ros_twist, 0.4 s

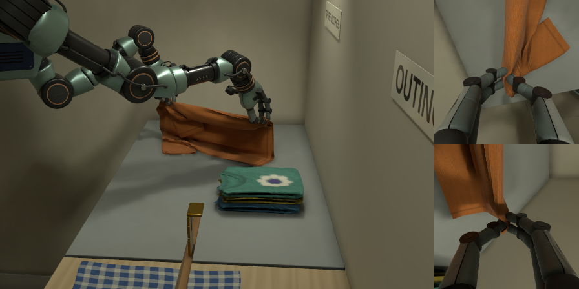R 778 -53 140, 58 25 -78, 65 43 62, 0, tips 0 -8 144, 12 6 146, -12 6 146. L 588 244 144, 39 0 -92, -79 -52 -34, 0, tips 0 7 146, 12 -7 147, -12 -9 146. Base. Camera -94 -1484 628, 42 85 -33, 90 -44 2

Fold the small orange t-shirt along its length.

right_twist: {linear: {x: 0.036, y: 0.025, z: 0.024}, angular: {x: 0.10, y: -0.28, z: -0.05}}
right_gripper: {position: 0.000}
right_thumb: {thumb_x: 0.000, thumb_y: 0.000, thumb_z: 0.000}
right_index: {index_x: 0.000, index_y: 0.000, index_z: 0.000}
right_middle: {middle_x: 0.000, middle_y: 0.000, middle_z: 0.000}
left_twist: {linear: {x: 0.038, y: 0.028, z: 0.027}, angular: {x: 0.08, y: 0.04, z: 0.04}}
left_gripper: {position: 0.000}
left_thumb: {thumb_x: 0.000, thumb_y: 0.000, thumb_z: 0.000}
left_index: {index_x: 0.000, index_y: 0.000, index_z: 0.000}
left_middle: {middle_x: 0.000, middle_y: 0.000, middle_z: 0.000}
cmd_vel: {linear: {x: 0.000, y: 0.000}, angular: {z: 0.000}}
